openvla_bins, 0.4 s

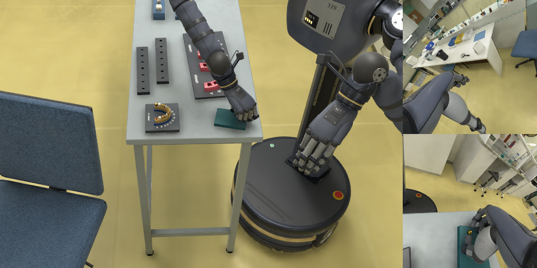R 138 -54 1610, -3 66 75, 80 47 -38, 8, tips 17 30 106, 18 64 107, 6 43 74, -10 41 66, -22 39 59. L 261 37 1103, -3 66 75, 73 -50 47, 96, tips 15 12 123, 21 -106 124, 4 -106 125, -13 -107 122, -28 -104 102. Base. Camera 1178, 3 -66 -75

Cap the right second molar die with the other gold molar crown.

128 128 128 128 128 128 3 128 132 127 128 124 128 128 128 128 128 128 128 128 128 128 128 128 128 128 128 128 255 128 128 128 128 128 128 128 128 128 128 128 128 128 128 128 128 128 128
